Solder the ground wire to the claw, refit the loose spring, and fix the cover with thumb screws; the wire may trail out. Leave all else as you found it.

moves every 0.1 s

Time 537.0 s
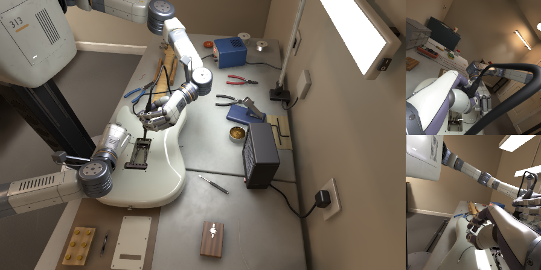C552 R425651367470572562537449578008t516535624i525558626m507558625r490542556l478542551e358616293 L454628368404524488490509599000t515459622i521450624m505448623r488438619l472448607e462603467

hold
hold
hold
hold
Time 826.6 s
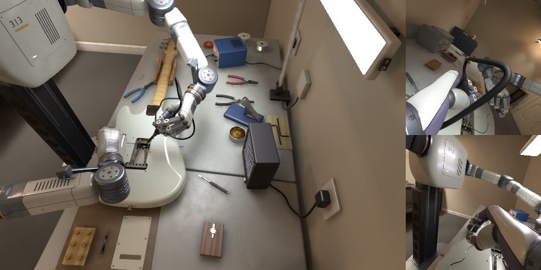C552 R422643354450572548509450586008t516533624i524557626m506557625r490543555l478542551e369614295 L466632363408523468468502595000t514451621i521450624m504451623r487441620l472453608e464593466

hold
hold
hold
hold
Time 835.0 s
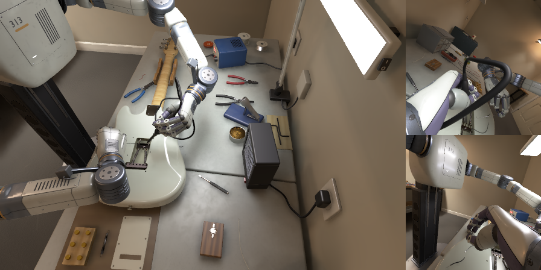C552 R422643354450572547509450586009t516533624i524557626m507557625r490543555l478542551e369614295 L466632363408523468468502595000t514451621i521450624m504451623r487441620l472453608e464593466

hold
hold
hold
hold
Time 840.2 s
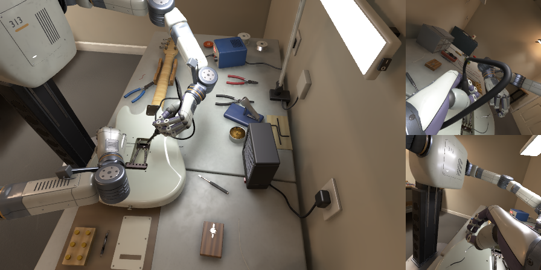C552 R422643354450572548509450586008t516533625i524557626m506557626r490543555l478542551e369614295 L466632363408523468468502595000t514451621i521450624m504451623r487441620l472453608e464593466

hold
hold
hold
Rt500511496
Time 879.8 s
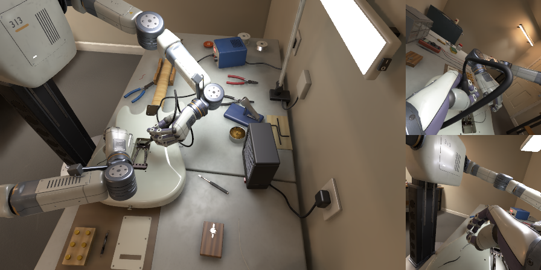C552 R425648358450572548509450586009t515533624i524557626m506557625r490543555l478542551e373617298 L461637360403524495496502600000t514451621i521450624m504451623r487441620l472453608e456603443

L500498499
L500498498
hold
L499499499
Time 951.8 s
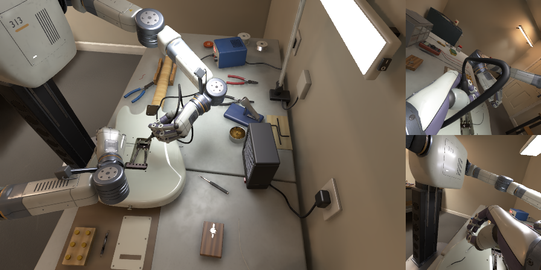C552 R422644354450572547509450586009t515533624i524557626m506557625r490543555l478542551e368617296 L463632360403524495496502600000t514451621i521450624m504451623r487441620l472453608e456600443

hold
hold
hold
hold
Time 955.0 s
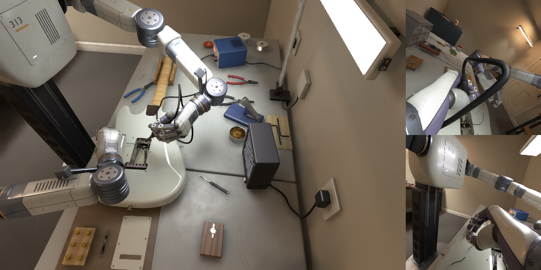C552 R422644354450572547509450586009t515533624i524557626m506557625r490543555l478542551e368617296 L463632360403524495496502600000t514451621i521450624m504451623r487441620l472453608e456600443

hold
hold
hold
hold
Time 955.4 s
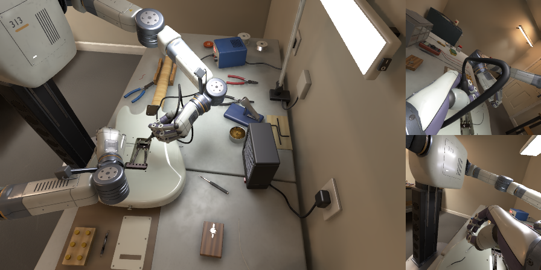C552 R422644354450572547509450586009t515533624i524557626m506557625r490543555l478542551e368617296 L463632360403524495496502600000t514451621i521450624m504451623r487441620l472453608e456600443

hold
hold
hold
hold
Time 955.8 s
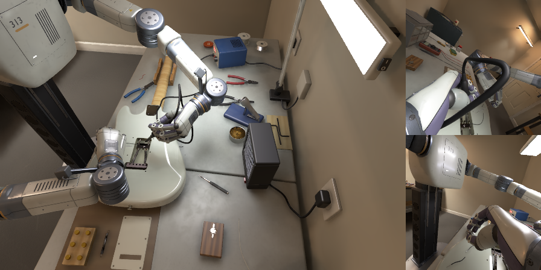C552 R422644354450572547509450586009t515533624i524557626m506557625r490543555l478542551e368617296 L463632360403524495496502600000t514451621i521450624m504451623r487441620l472453608e456600443

hold
hold
hold
hold
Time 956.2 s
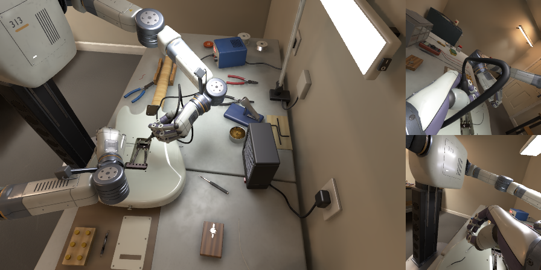C552 R422644354450572547509450586009t515533624i524557626m506557625r490543555l478542551e368617296 L463632360403524495496502600000t514451621i521450624m504451623r487441620l472453608e456600443

hold
hold
hold
hold
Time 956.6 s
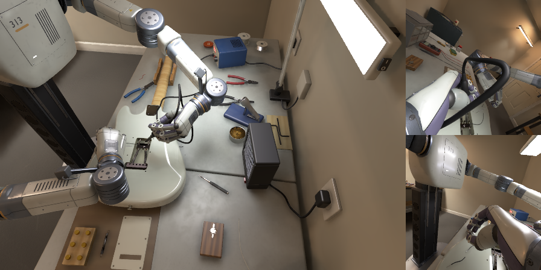C552 R422644354450572547509450586009t515533624i524557626m506557625r490543555l478542551e368617296 L463632360403524495496502600000t514451621i521450624m504451623r487441620l472453608e456600443

hold
hold
hold
hold
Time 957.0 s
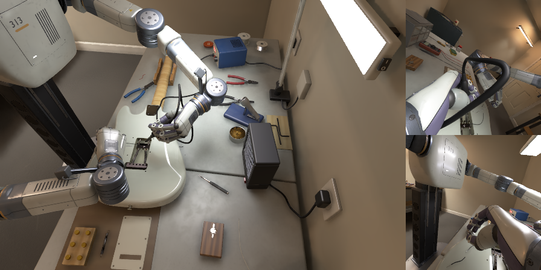C552 R422644354450572547509450586009t515533624i524557626m506557625r490543555l478542551e368617296 L463632360403524495496502600000t514451621i521450624m504451623r487441620l472453608e456600443

hold
hold
hold
hold
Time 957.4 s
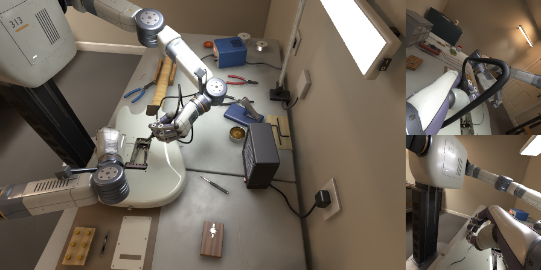C552 R422644354450572547509450586009t515533624i524557626m506557625r490543555l478542551e368617296 L463632360403524495496502600000t514451621i521450624m504451623r487441620l472453608e456600443

hold
hold
hold
hold
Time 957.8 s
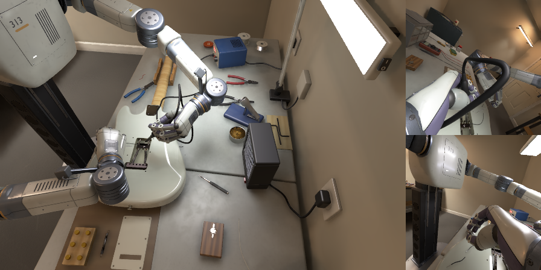C552 R422644354450572547509450586009t515533624i524557626m506557625r490543555l478542551e368617296 L463632360403524495496502600000t514451621i521450624m504451623r487441620l472453608e456600443

hold
hold
hold
hold
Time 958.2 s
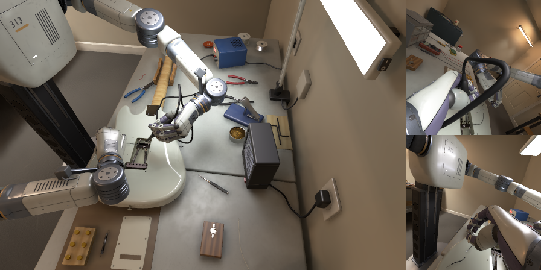C552 R422644354450572547509450586009t515533624i524557626m506557625r490543555l478542551e368617296 L463632360403524495496502600000t514451621i521450624m504451623r487441620l472453608e456600443

hold
hold
hold
hold
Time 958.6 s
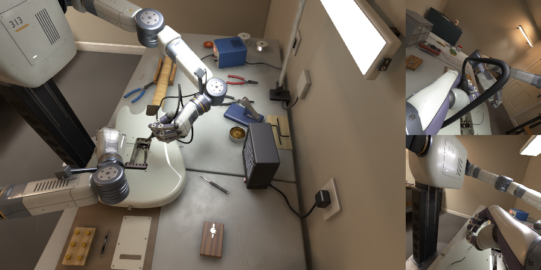C552 R422644354450572547509450586009t515533624i524557626m506557625r490543555l478542551e368617296 L463632360403524495496502600000t514451621i521450624m504451623r487441620l472453608e456600443

hold
hold
hold
hold
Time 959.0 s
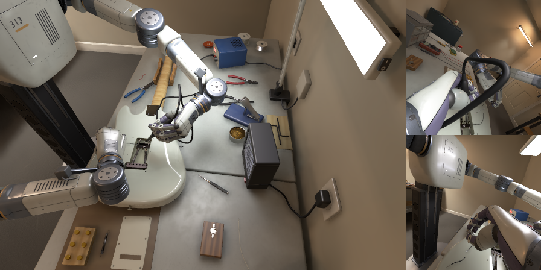C552 R422644354450572547509450586009t515533624i524557626m506557625r490543555l478542551e368617296 L463632360403524495496502600000t514451621i521450624m504451623r487441620l472453608e456600443

hold
hold
hold
hold
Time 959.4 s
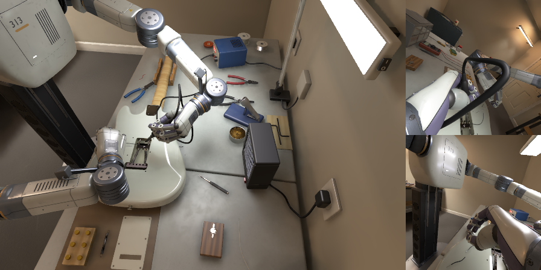C552 R422644354450572547509450586009t515533624i524557626m506557625r490543555l478542551e368617296 L463632360403524495496502600000t514451621i521450624m504451623r487441620l472453608e456600443

hold
hold
hold
hold
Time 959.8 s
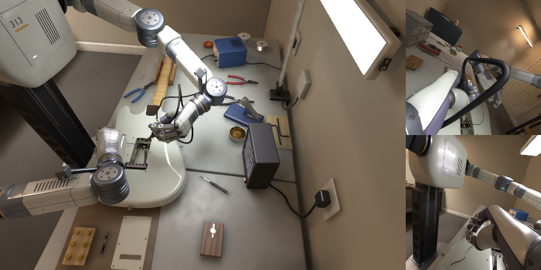C552 R422644354450572547509450586009t515533624i524557626m506557625r490543555l478542551e368617296 L463632360403524495496502600000t514451621i521450624m504451623r487441620l472453608e456600443

hold
hold
hold
hold
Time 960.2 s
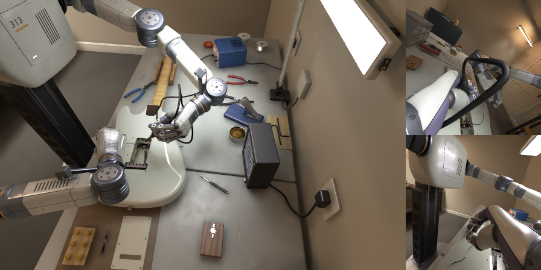C552 R422644354450572547509450586009t515533624i524557626m506557625r490543555l478542551e368617296 L463632360403524495496502600000t514451621i521450624m504451623r487441620l472453608e456600443

hold
hold
hold
hold
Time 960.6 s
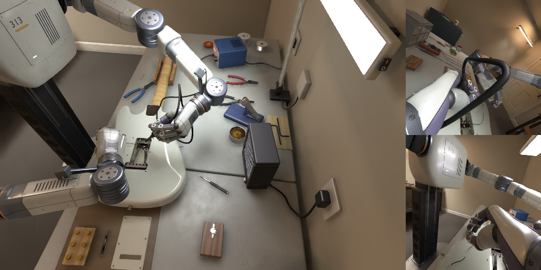C552 R422644354450572547509450586009t515533624i524557626m506557625r490543555l478542551e368617296 L463632360403524495496502600000t514451621i521450624m504451623r487441620l472453608e456600443

hold
hold
hold
hold
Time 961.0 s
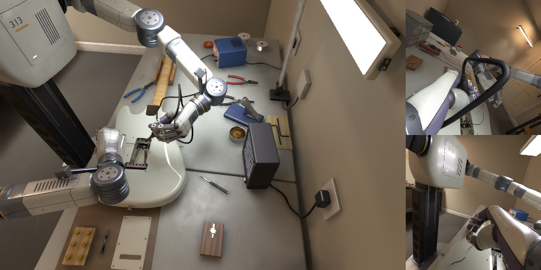C552 R422644354450572547509450586009t515533624i524557626m506557625r490543555l478542551e368617296 L463632360403524495496502600000t514451621i521450624m504451623r487441620l472453608e456600443

hold
hold
hold
hold
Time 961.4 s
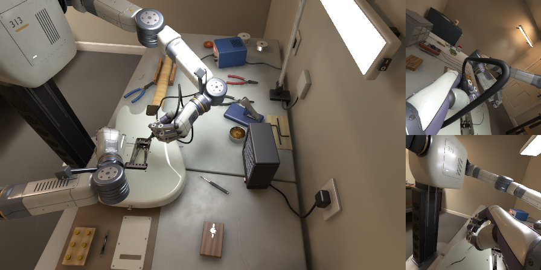C552 R422644354450572547509450586009t515533624i524557626m506557625r490543555l478542551e368617296 L463632360403524495496502600000t514451621i521450624m504451623r487441620l472453608e456600443

hold
hold
hold
hold
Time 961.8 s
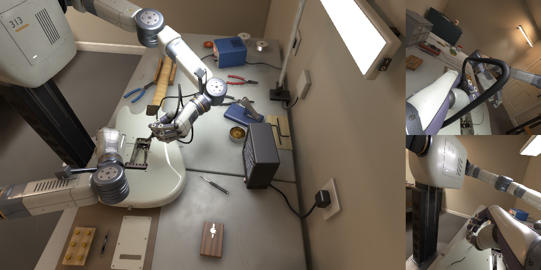C552 R422644354450572547509450586009t515533624i524557626m506557625r490543555l478542551e368617296 L463632360403524495496502600000t514451621i521450624m504451623r487441620l472453608e456600443

hold
hold
hold
hold
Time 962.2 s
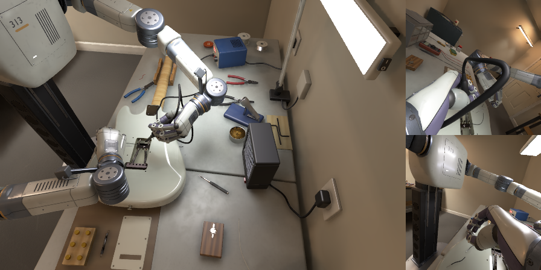C552 R422644354450572547509450586009t515533624i524557626m506557625r490543555l478542551e368617296 L463632360403524495496502600000t514451621i521450624m504451623r487441620l472453608e456600443

hold
hold
hold
hold
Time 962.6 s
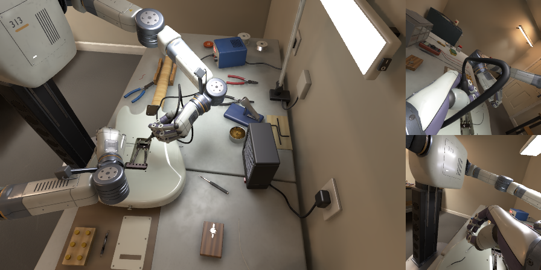C552 R422644354450572547509450586009t515533624i524557626m506557625r490543555l478542551e368617296 L463632360403524495496502600000t514451621i521450624m504451623r487441620l472453608e456600443

hold
hold
hold
hold
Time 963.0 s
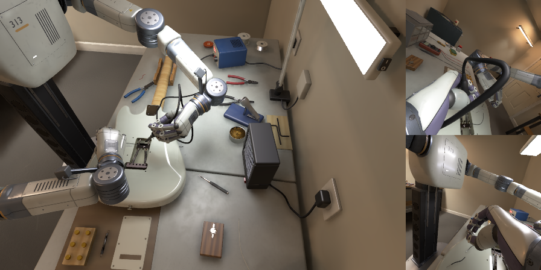C552 R422644354450572547509450586009t515533624i524557626m506557625r490543555l478542551e368617296 L463632360403524495496502600000t514451621i521450624m504451623r487441620l472453608e456600443

hold
hold
hold
hold
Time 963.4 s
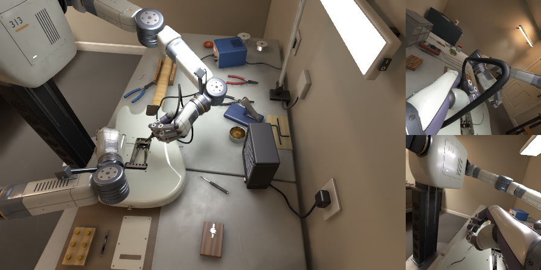C552 R422644354450572547509450586009t515533624i524557626m506557625r490543555l478542551e368617296 L463632360403524495496502600000t514451621i521450624m504451623r487441620l472453608e456600443

hold
hold
hold
hold
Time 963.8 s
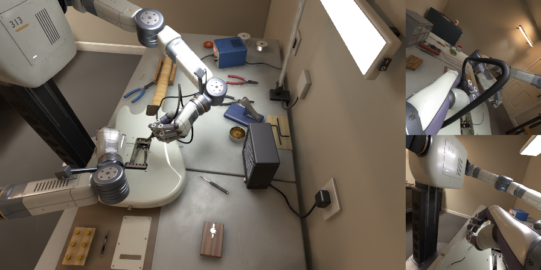C552 R422644354450572547509450586009t515533624i524557626m506557625r490543555l478542551e368617296 L463632360403524495496502600000t514451621i521450624m504451623r487441620l472453608e456600443

hold
hold
hold
hold
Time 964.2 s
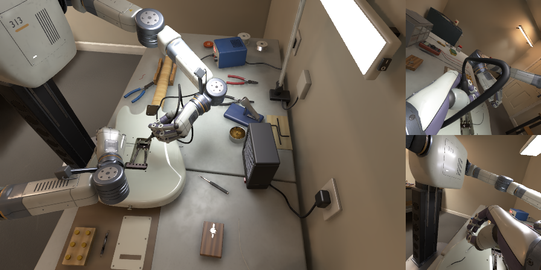C552 R422644354450572547509450586009t515533624i524557626m506557625r490543555l478542551e368617296 L463632360403524495496502600000t514451621i521450624m504451623r487441620l472453608e456600443

hold
hold
hold
hold
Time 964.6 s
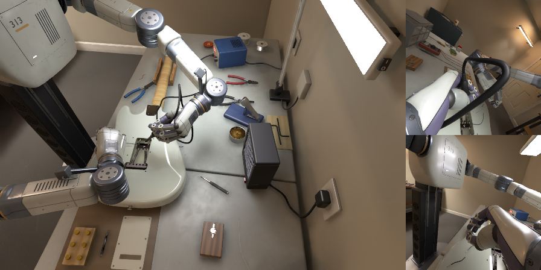C552 R422644354450572547509450586009t515533624i524557626m506557625r490543555l478542551e368617296 L463632360403524495496502600000t514451621i521450624m504451623r487441620l472453608e456600443

hold
hold
hold
hold
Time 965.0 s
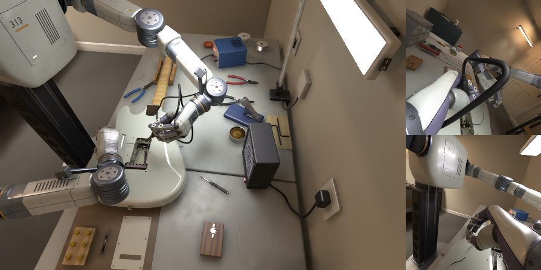C552 R422644354450572547509450586009t515533624i524557626m506557625r490543555l478542551e368617296 L463632360403524495496502600000t514451621i521450624m504451623r487441620l472453608e456600443

hold
hold
hold
hold
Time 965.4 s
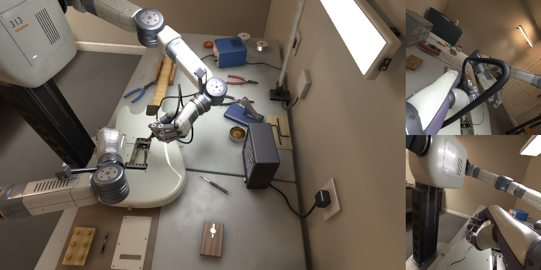C552 R422644354450572547509450586009t515533624i524557626m506557625r490543555l478542551e368617296 L463632360403524495496502600000t514451621i521450624m504451623r487441620l472453608e456600443

hold
hold
hold
hold
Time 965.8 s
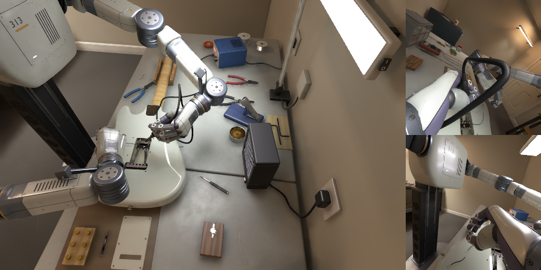C552 R422644354450572547509450586009t515533624i524557626m506557625r490543555l478542551e368617296 L463632360403524495496502600000t514451621i521450624m504451623r487441620l472453608e456600443

hold
hold
hold
hold
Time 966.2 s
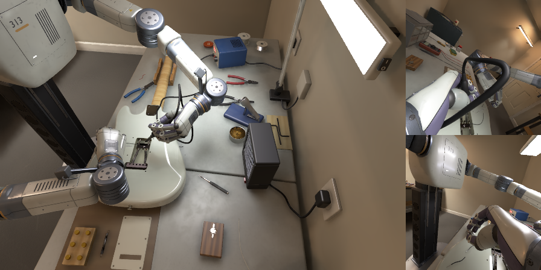C552 R422644354450572547509450586009t515533624i524557626m506557625r490543555l478542551e368617296 L463632360403524495496502600000t514451621i521450624m504451623r487441620l472453608e456600443

hold
hold
hold
hold
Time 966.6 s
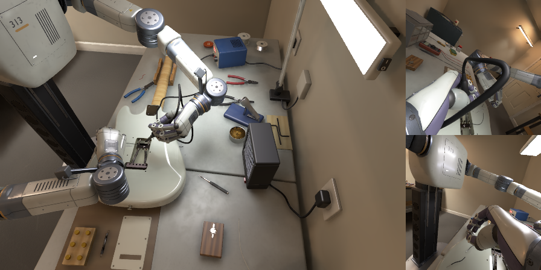C552 R422644354450572547509450586009t515533624i524557626m506557625r490543555l478542551e368617296 L463632360403524495496502600000t514451621i521450624m504451623r487441620l472453608e456600443

hold
hold
hold
hold
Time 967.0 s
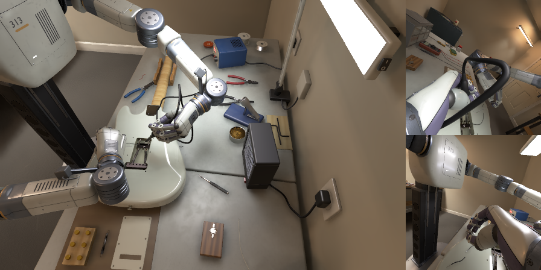C552 R422644354450572547509450586009t515533624i524557626m506557625r490543555l478542551e368617296 L463632360403524495496502600000t514451621i521450624m504451623r487441620l472453608e456600443

hold
hold
hold
hold
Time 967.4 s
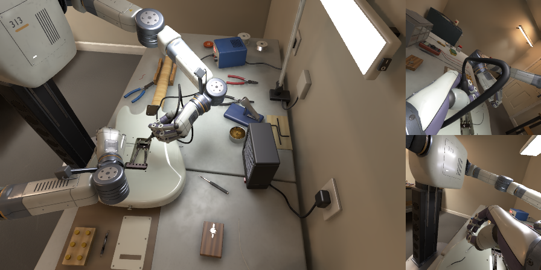C552 R422644354450572547509450586009t515533624i524557626m506557625r490543555l478542551e368617296 L463632360403524495496502600000t514451621i521450624m504451623r487441620l472453608e456600443

hold
hold
hold
hold
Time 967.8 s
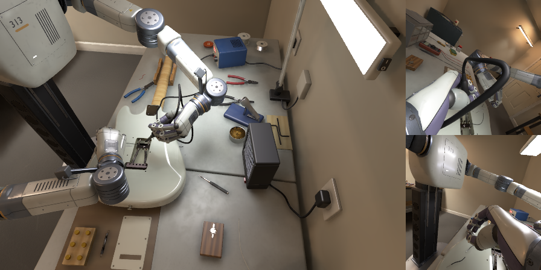C552 R422644354450572547509450586009t515533624i524557626m506557625r490543555l478542551e368617296 L463632360403524495496502600000t514451621i521450624m504451623r487441620l472453608e456600443

hold
hold
hold
hold
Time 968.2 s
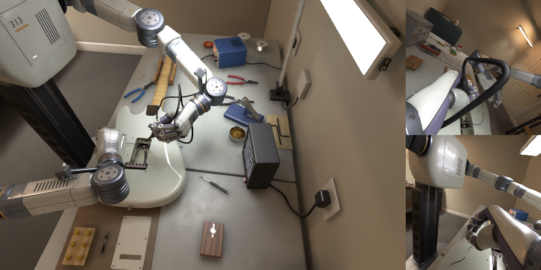C552 R422644354450572547509450586009t515533624i524557626m506557625r490543555l478542551e368617296 L463632360403524495496502600000t514451621i521450624m504451623r487441620l472453608e456600443

hold
hold
hold
hold
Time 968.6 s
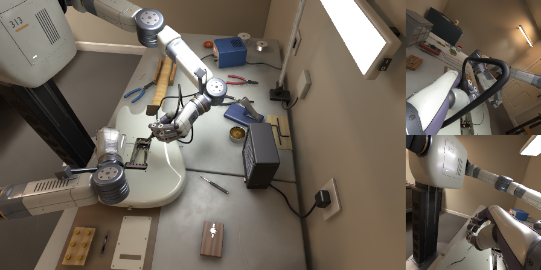C552 R422644354450572547509450586009t515533624i524557626m506557625r490543555l478542551e368617296 L463632360403524495496502600000t514451621i521450624m504451623r487441620l472453608e456600443

hold
hold
hold
hold
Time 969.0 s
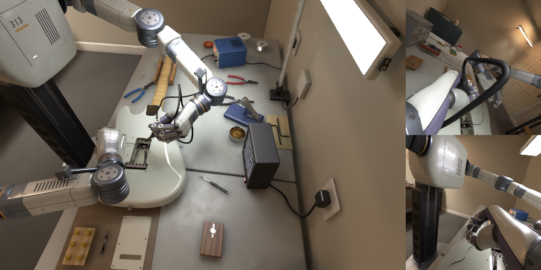C552 R422644354450572547509450586009t515533624i524557626m506557625r490543555l478542551e368617296 L463632360403524495496502600000t514451621i521450624m504451623r487441620l472453608e456600443

hold
hold
hold
hold
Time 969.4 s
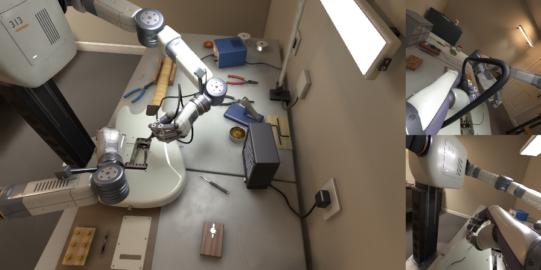C552 R422644354450572547509450586009t515533624i524557626m506557625r490543555l478542551e368617296 L463632360403524495496502600000t514451621i521450624m504451623r487441620l472453608e456600443

hold
hold
hold
hold
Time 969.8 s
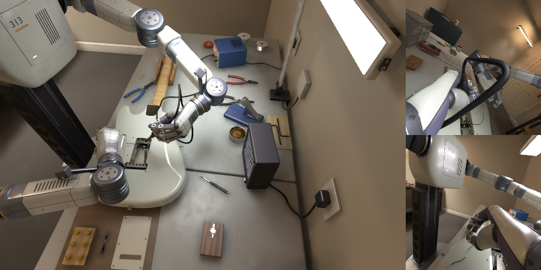C552 R422644354450572547509450586009t515533624i524557626m506557625r490543555l478542551e368617296 L463632360403524495496502600000t514451621i521450624m504451623r487441620l472453608e456600443

hold
hold
hold
hold
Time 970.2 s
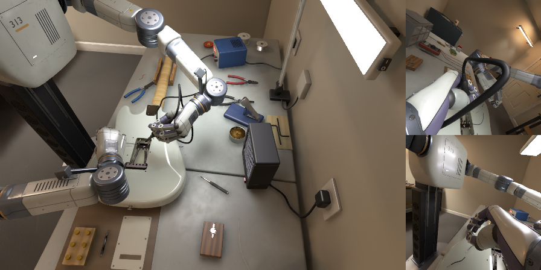C552 R422644354450572547509450586009t515533624i524557626m506557625r490543555l478542551e368617296 L463632360403524495496502600000t514451621i521450624m504451623r487441620l472453608e456600443

hold
hold
hold
hold
